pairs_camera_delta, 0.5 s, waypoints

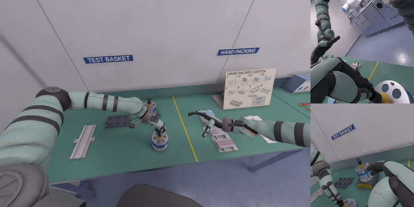R 191 100 497, -90 42 8, -25 -66 71, 81, tips 12 -24 95, 18 103 95, 3 104 97. L 28 157 560, 21 75 63, -93 -4 36, 0, tips 12 -33 105, 20 -41 105, 4 -41 105. Base. Camera 640, -2 -73 -69

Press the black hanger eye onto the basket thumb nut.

R: position x=+0 y=+0 z=+0 thumb thumb_x=-1 thumb_y=+0 thumb_z=-1 index index_x=+0 index_y=+0 index_z=+0 middle middle_x=+0 middle_y=+0 middle_z=+0 | L: position x=+0 y=+4 z=+3 thumb thumb_x=+3 thumb_y=-14 thumb_z=-5 index index_x=-1 index_y=+4 index_z=-2 middle middle_x=+0 middle_y=+8 middle_z=-5 | base forward=+0 left=+0 turn_left=+0.0
